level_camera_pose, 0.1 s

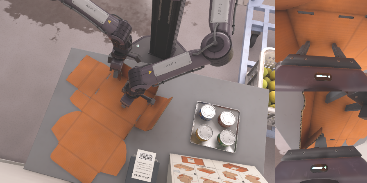R -124 1068 499, -21 93 -32, -20 -36 -91, 0. L -61 1103 394, -17 98 12, -56 0 -83, 79. Base. Camera 1119, -2 93 36, 100 2 0
R469767375479593468480464409000 L485776348483598512444500417079 B500500500

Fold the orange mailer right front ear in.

R470768375479593469494467406000 L485779348483598511444500417079
